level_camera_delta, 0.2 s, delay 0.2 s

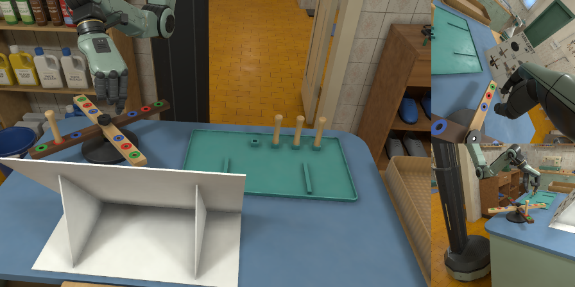R -251 438 733, -10 99 -9, 56 -2 -83, 16, tips 20 31 149, 20 81 150, 8 52 89, -13 48 80. Camera 1480, 0 61 79, 100 0 0

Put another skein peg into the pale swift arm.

R613518511499485503500t500500500i500499500m500500500r500500500
